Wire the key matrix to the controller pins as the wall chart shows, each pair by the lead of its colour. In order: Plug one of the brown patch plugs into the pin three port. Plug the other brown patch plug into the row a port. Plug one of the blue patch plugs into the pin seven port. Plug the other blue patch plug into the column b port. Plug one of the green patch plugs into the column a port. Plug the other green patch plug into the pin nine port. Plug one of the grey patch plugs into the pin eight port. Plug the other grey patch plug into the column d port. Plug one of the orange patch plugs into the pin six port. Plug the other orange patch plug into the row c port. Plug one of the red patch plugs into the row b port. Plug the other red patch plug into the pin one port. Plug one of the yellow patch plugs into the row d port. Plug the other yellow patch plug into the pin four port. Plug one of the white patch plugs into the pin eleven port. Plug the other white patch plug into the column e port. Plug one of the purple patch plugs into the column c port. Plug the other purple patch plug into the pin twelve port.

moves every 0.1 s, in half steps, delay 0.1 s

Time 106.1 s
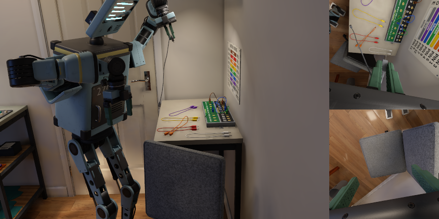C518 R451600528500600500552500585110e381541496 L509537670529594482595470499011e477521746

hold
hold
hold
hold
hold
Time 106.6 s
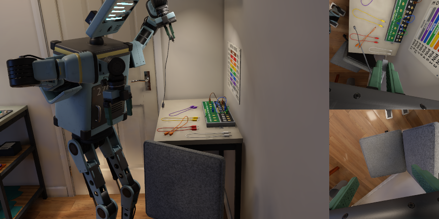C518 R451600528500600500552500585110e381541496 L509537670529594482595470499011e477521746

hold
hold
hold
hold
hold
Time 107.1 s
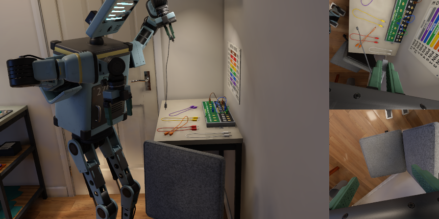C518 R451600528500600500552500585110e381541496 L509537670529594482595470499011e477521746

hold
hold
hold
hold
hold
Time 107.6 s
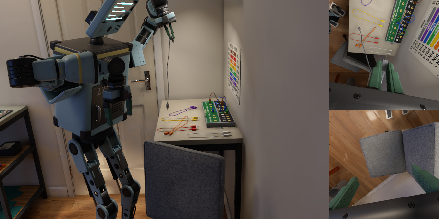C518 R451600528500600500552500585110e381541496 L509537670529594482595470499011e477521746

hold
hold
hold
hold
hold
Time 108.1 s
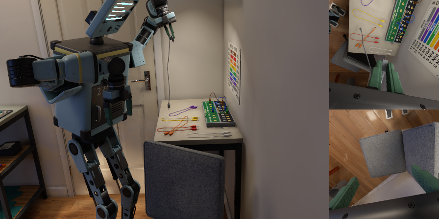C518 R451600528500600500552500585110e381541496 L509537670529594482595470499011e477521746

hold
hold
hold
hold
hold
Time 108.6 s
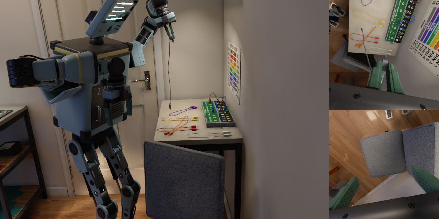C518 R451600528500600500552500585110e381541496 L509537670529594482595470499011e477521746

hold
hold
hold
hold
hold
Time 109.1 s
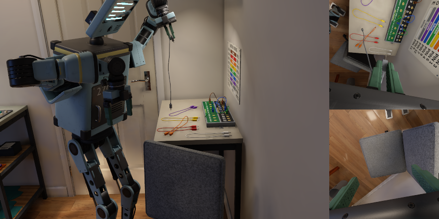C518 R451600528500600500552500585110e381541496 L509537670529594482595470499011e477521746

hold
hold
hold
hold
hold
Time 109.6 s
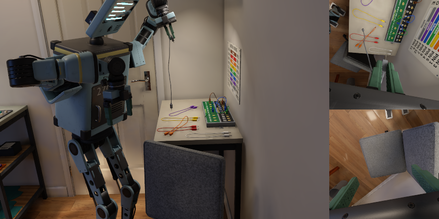C518 R451600528500600500552500585110e381541496 L509537670529594482595470499011e477521746

hold
hold
hold
hold
hold
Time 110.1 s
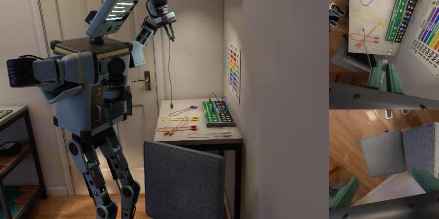C518 R451600528500600500552500585110e381541496 L509537670529594482595470499011e477521746

hold
hold
L498520500
L498542500e517530510
L498566500
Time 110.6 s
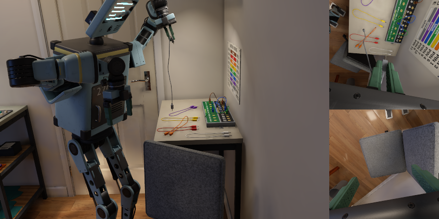C518 R451600528500600500552500585110e381541496 L509540670529594482595470499011e478522747

L498584500
L502600501
L506608500
L515610502
L525608502
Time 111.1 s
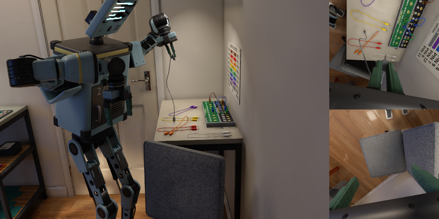C518 R451600528500600500552500586110e381541496 L510566670529594482595470499011e485539751

L538606503500498500500
L550600504498492499500
L561588505495476497500e508594498
L570578507491458496500
L578564507486448493500
